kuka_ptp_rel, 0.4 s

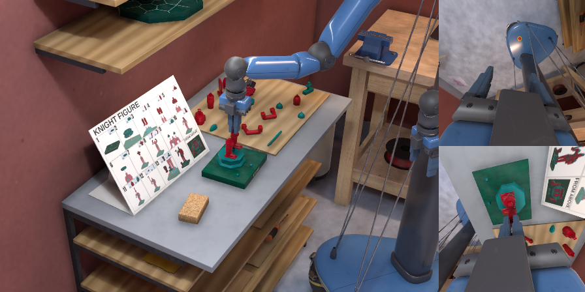R joints -5 29 72 0 -101 -38, 606 -168 1011, 1 0 -100, 69 -73 0, 8. L joints -2 -49 144 0 -99 2, 133 216 1010, -7 1 -100, 0 -100 -1, 78. Torso joints 845. Base. Camera 1271 1485 2170, -29 -77 -57, -94 34 1

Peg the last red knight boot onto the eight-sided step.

R: PTP_REL {A1 -0.05, A2 0.36, A3 -0.92, A4 -0.02, A5 0.42, A6 0.07}
R: GRIP(0.0)
L: PTP_REL {A1 0.55, A2 0.08, A3 -0.04, A4 -0.01, A5 -0.05, A6 -0.55}
